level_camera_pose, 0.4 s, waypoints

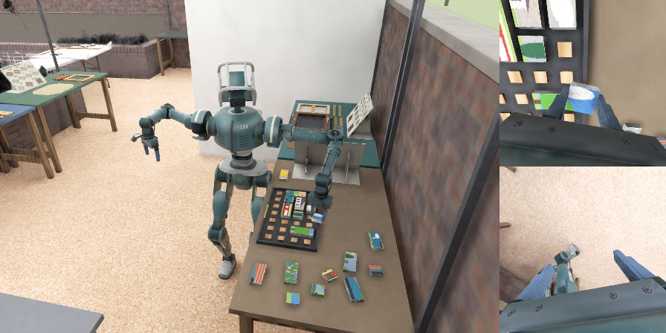R -580 940 1753, 1 100 1, -71 0 70, 110. L 330 1073 1351, -1 100 -1, 90 0 -43, 49. Base. Camera 1983, -1 50 86, 100 1 0
R355735688501600501429500570110 L582768588499600499590500457049 B500500500

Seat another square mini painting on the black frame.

L573768573499600499536499407041
